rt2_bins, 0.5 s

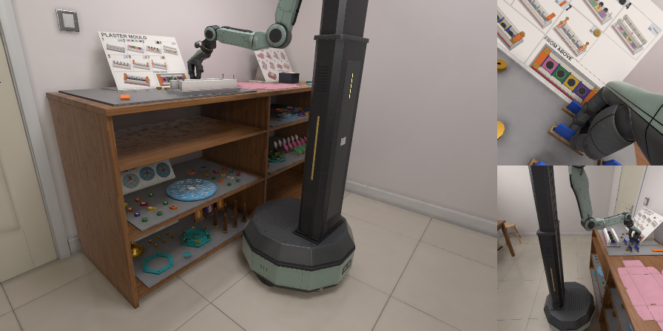R 619 161 932, 0 0 -100, 100 2 0, 0, tips 19 46 149, 31 64 151, 9 65 149, -13 49 73. Base. Camera -679 1173 1045, 62 -70 -35, -74 -67 2

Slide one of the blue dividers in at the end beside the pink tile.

0 128 128 145 128 128 128 255 128 128 128 128 128 128 128 128 128 128 129 126 128 128 128
